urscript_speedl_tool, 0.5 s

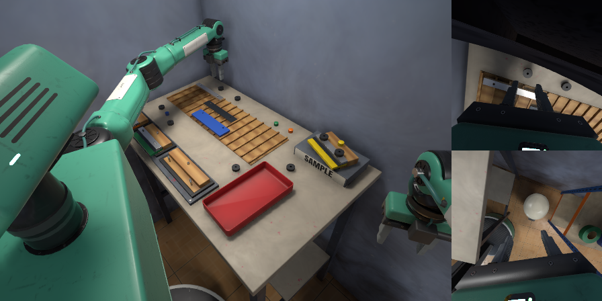R 312 533 261, 0 100 -1, 92 0 -38, 61. L -87 575 1118, 0 100 -1, 74 0 -67, 37. Base. Camera 652, -6 68 73, 100 9 0

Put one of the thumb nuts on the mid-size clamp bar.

speedl(in_tool([-0.001, -0.001, -0.001, 0.00, 0.00, 0.00]), a=5) # right
rq_move(115) # right
speedl(in_tool([0.015, 0.004, 0.038, 0.00, 0.00, -0.06]), a=5) # left
rq_move(169) # left
set_base([0.000, 0.000, 0.000])
